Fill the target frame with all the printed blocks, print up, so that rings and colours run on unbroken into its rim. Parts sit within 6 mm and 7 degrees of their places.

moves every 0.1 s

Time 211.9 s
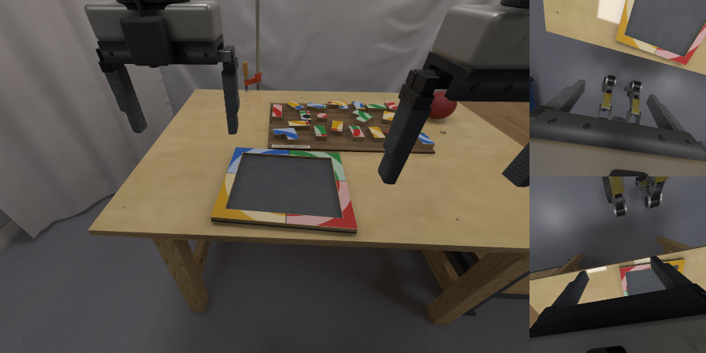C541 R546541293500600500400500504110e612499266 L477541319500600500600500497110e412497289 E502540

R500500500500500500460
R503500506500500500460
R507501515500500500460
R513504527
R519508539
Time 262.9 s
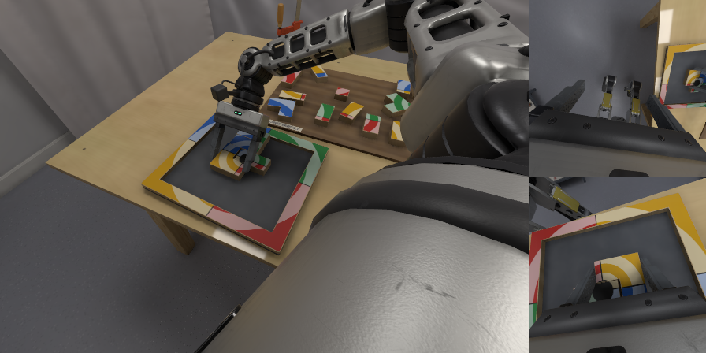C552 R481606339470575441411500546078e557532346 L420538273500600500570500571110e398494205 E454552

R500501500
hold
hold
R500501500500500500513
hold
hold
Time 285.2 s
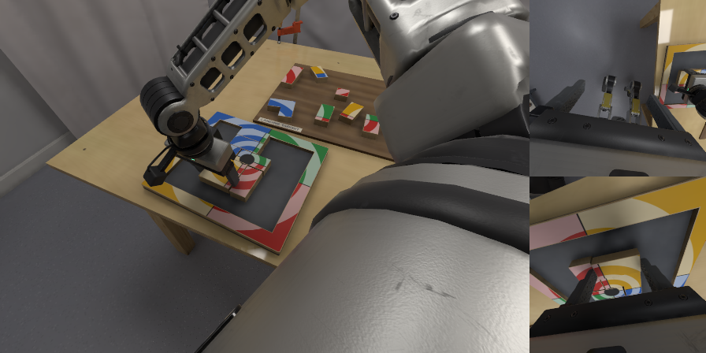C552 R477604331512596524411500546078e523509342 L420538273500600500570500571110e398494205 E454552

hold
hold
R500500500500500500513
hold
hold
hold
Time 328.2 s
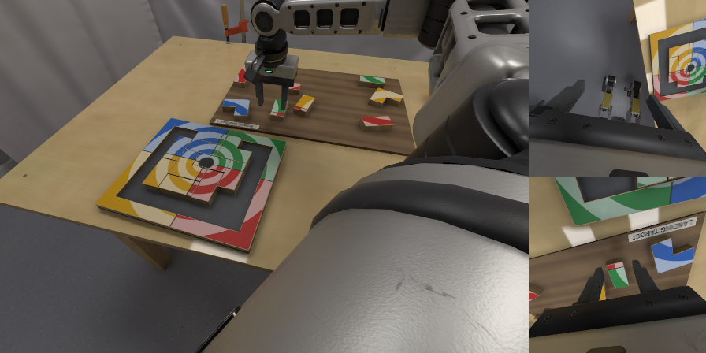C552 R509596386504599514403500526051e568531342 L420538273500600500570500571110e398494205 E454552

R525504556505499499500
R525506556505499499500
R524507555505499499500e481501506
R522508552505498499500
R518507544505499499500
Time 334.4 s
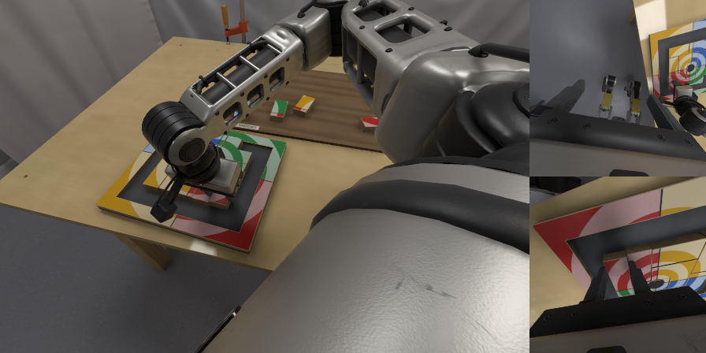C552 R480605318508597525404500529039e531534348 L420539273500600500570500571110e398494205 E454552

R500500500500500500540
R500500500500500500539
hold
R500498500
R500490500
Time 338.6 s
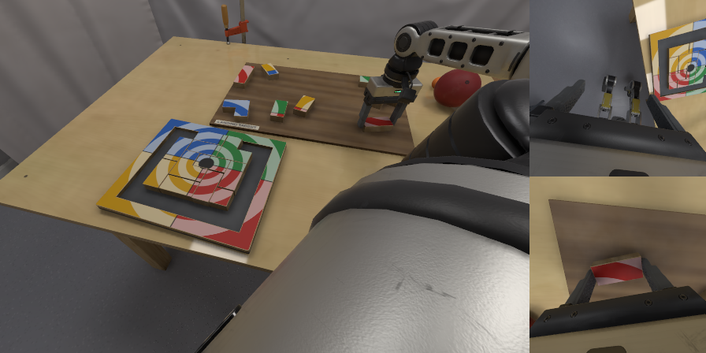C552 R580609379500600500400500492078e602538312 L420539273500600500570500571110e398494205 E454552

R500500500500500500490
R499492500500500500490
R499478500500500500490
R494474496500498500500
R485483489500494500500
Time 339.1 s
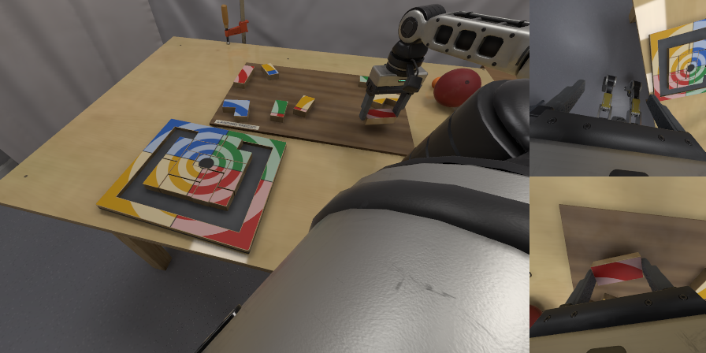C552 R578601378500600500400500490078e603538311 L420539273500600500570500571110e398494205 E454552

R472491480500489500500e503502495
R458493471499484500500e502503496
R449492466499480500500e501503498
R446493464500479500500
R446495463500479500500
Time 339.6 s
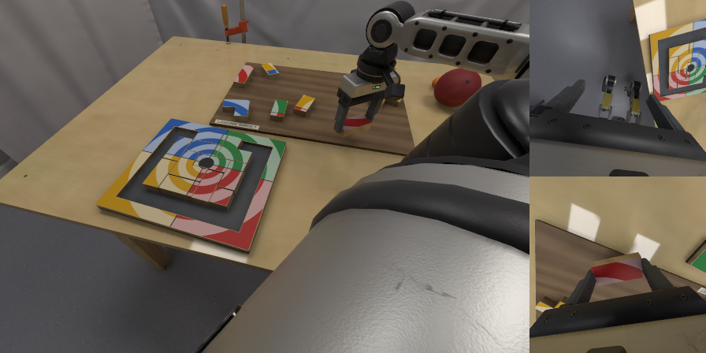C552 R554597362501600501409501459078e604538309 L420538273500600500570500571110e398494205 E454552

R446497463499479501500
R446498464499479501500
R446500464499479501500
R446501463499479500500
R446503463499479500500
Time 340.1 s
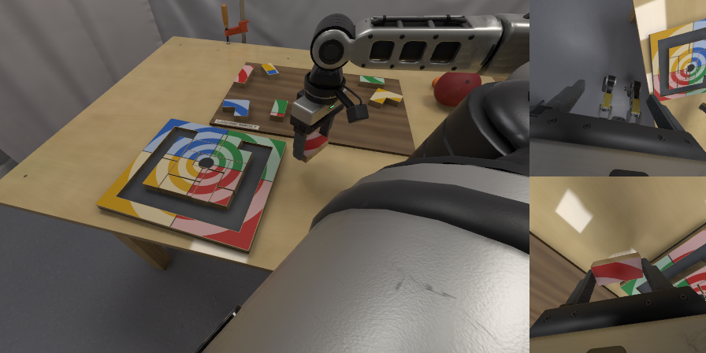C552 R525596342501600500431501427078e596535321 L420538273500600500570500571110e398494205 E454552

R446504463500479501500
R446506464500479501500
R447507465500480500500e443493539 Le500500499
R449508466499481500500e437492534
R458507471499484501500
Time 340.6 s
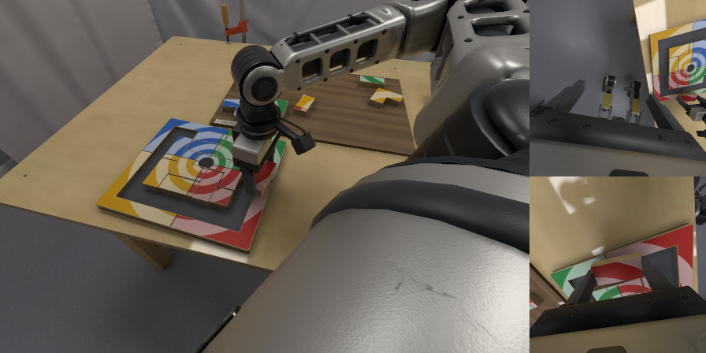C552 R498600324501600500462500407078e569531342 L420538273500600500570500571110e399494205 E454552

R470506479499488501500
R482503488500493501500
R492501495
hold
hold
hold
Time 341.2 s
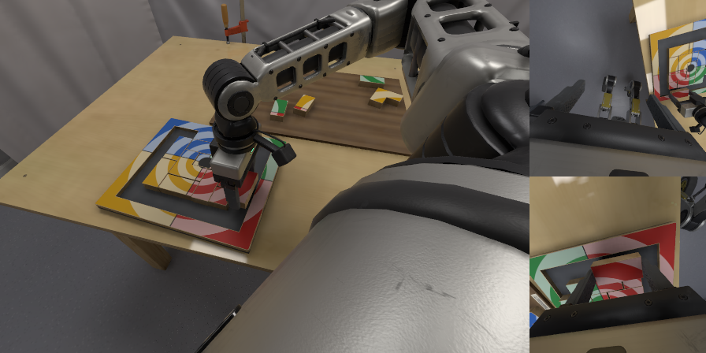C552 R491601319500600500470500405078e557531346 L420538273500600500570500571110e398494205 E454552

hold
R500502500
R500505500500499500500
R500508500
R500508500
R498506499
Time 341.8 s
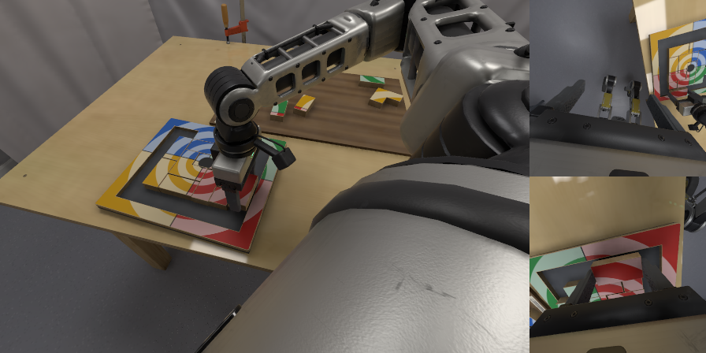C552 R491604319500600500471500404078e556532346 L420538273500600500570500571110e398494205 E454552

R496503499
R497502499
R499502500
R500504500
R500506500
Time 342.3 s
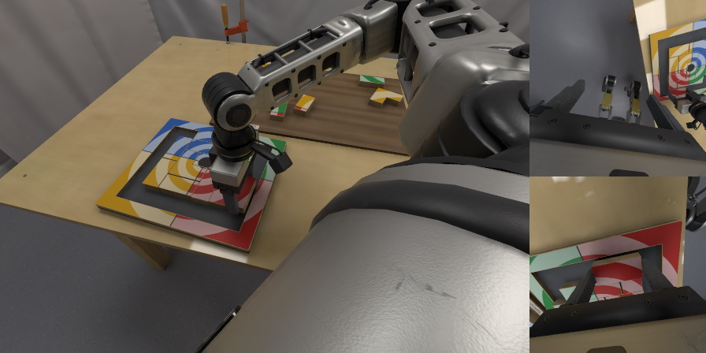C552 R490605319500600500471500404078e555533346 L420538273500600500570500571110e398494205 E454552

R501506501
R502505502
R501503501
R500502500
R500501500
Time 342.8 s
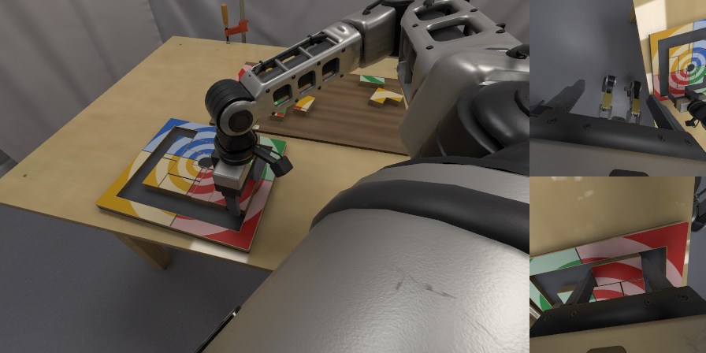C552 R490608319500600500471500404078e555534346 L420538273500600500570500571110e398494205 E454552

hold
hold
R500501500500500500513
hold
R500500500
hold
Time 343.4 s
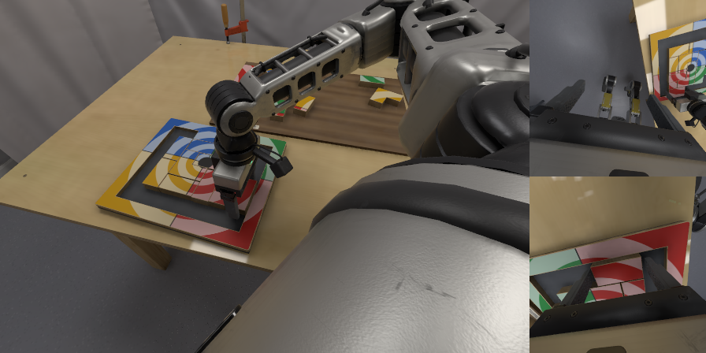C552 R491608319500600500471500404091e555534346 L420538273500600500570500571110e398494205 E454552

R500490500
R500474500
R502470506500504500500
R505481518500511500500
R510491534500519500500e522495493
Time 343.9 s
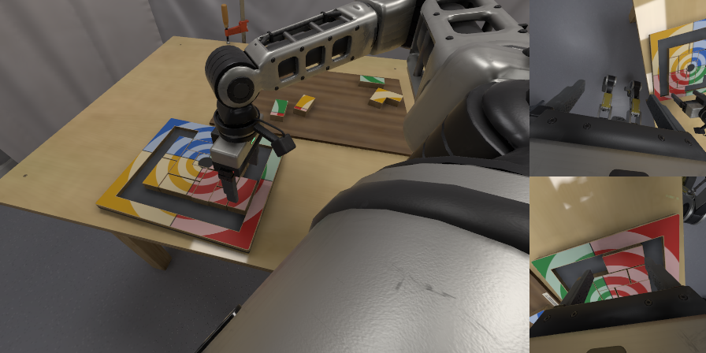C552 R492598324499600500461500408091e559531345 L420538273500600500570500571110e398494205 E454552

R514493550500528499500
R517494559500534499500
R518496562500536500500
R518498562500535500500
R519500561500535500500
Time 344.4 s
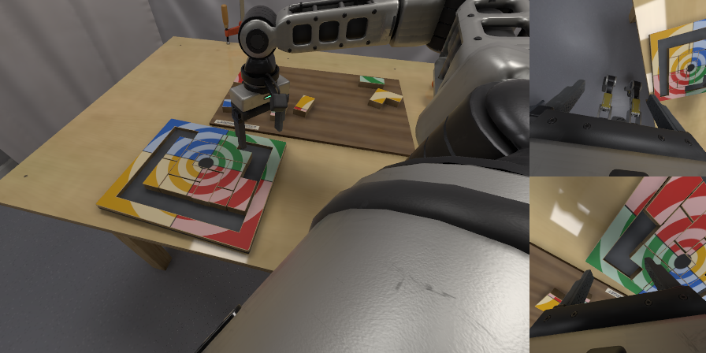C552 R501596356500600499415500448091e571531341 L420539273500600500570500571110e398494205 E454552

R518503561501535500500
R518506562501536500500e493499502
R517508560501535499500e487498506
R516509558501533499500
R514510548501527500500
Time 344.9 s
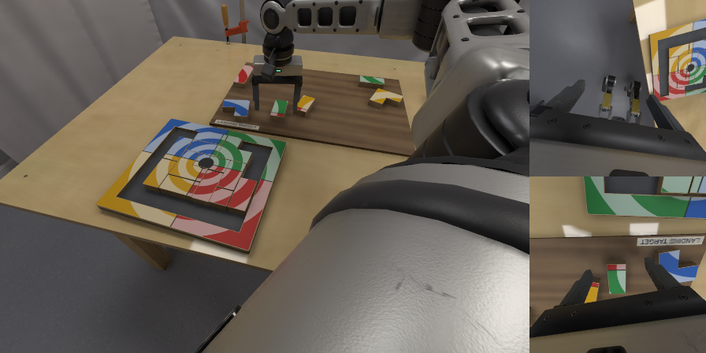C552 R511600387500600499400500509091e567532343 L420539273500600500570500571110e398494205 E454552

R510508536501520500500
R504505521501512500500
R501503509
hold
hold
